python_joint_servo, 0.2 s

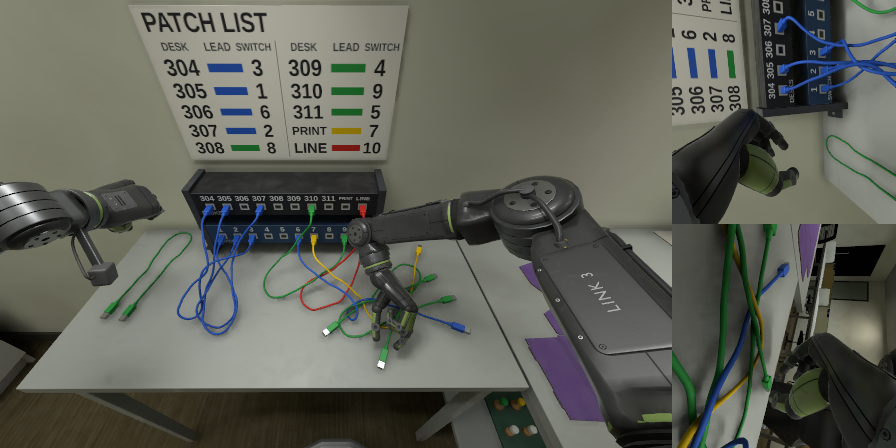R joints 93 11 -128 75 137 -105 149, 332 -103 836, -69 30 -66, -41 -91 1, 15, tips 15 26 125, 15 68 125, 7 43 74, -10 40 66, -21 39 59. L joints 122 84 -118 122 51 -53 -3, 496 407 1011, 44 55 -71, -78 63 0, 16, tips 15 -25 124, 15 -68 125, 6 -44 74, -10 -40 66, -22 -39 59. Torso joints 375. Base. Head 0 42. Camera 106 3 1352, 75 0 -67, 0 -100 0
right.servo_j([1.626, 0.190, -2.226, 1.314, 2.389, -1.832, 2.607])
right.gripper.move(0.015)
right.move_thumb(0.015, 0.026, 0.125)
right.move_index(0.015, 0.068, 0.125)
right.move_middle(0.007, 0.043, 0.074)
right.move_ring(-0.010, 0.040, 0.066)
right.move_little(-0.021, 0.039, 0.059)
left.servo_j([2.122, 1.467, -2.055, 2.127, 0.897, -0.923, -0.045])
left.gripper.move(0.016)
left.move_thumb(0.015, -0.025, 0.124)
left.move_index(0.015, -0.068, 0.125)
left.move_middle(0.006, -0.044, 0.074)
left.move_ring(-0.010, -0.040, 0.066)
left.move_little(-0.022, -0.039, 0.059)
torso.move(0.375)
base.move(0.000, 0.000, 0.000)
head.move(0.000, 0.726)

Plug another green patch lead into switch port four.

right.servo_j([1.662, 0.206, -2.238, 1.442, 2.353, -1.717, 2.722])
right.move_index(0.016, 0.068, 0.125)
left.servo_j([2.123, 1.468, -2.055, 2.128, 0.896, -0.923, -0.045])
left.move_middle(0.006, -0.044, 0.073)
left.move_little(-0.021, -0.039, 0.059)
